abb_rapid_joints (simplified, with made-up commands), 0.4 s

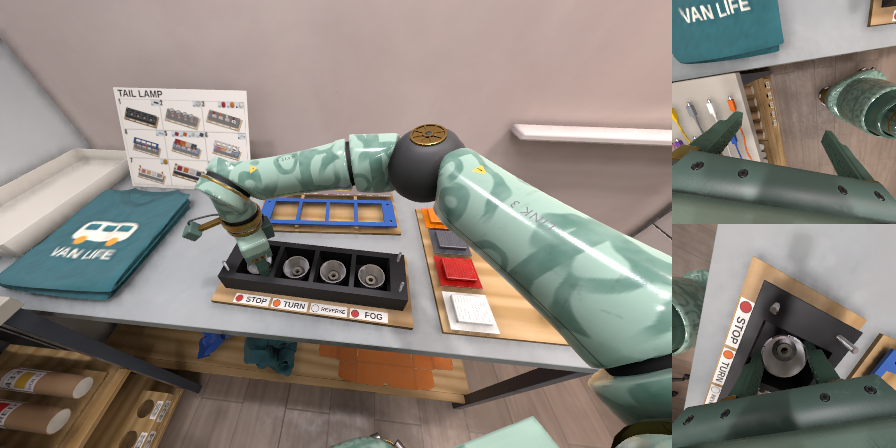R joints 107 -4 -104 70 -109 92 -62, 523 73 825, -1 0 -100, 95 30 -1, 55. L joints 112 83 -77 110 153 -141 42, 424 445 994, 0 0 -100, -66 -75 0, 110. Torso joints 209. Base. Head -14 46. Camera 203 -20 1243, 68 -17 -72, -25 -97 0
T_ROB_R: MoveAbsJ [106.9,-4.4,-104.4,70.4,-109.4,92.2,-61.6], v10, fine, tool0;
T_ROB_R: g_MoveTo 55.1;
T_ROB_L: MoveAbsJ [112.5,83.1,-77.0,110.1,152.9,-140.9,41.9], v10, fine, tool0;
T_ROB_L: g_MoveTo 110.0;
Set_torso [208.9];
Set_base [0.0,0.0,0.0];
Set_head [-14.3,45.6];

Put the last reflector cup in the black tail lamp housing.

T_ROB_R: MoveAbsJ [106.9,-4.4,-104.6,70.7,-109.8,92.0,-61.1], v10, fine, tool0;
T_ROB_R: g_MoveTo 70.0;
T_ROB_L: MoveAbsJ [112.5,83.1,-77.0,110.2,153.0,-141.0,41.9], v10, fine, tool0;
Set_base [-0.1,0.0,0.0];
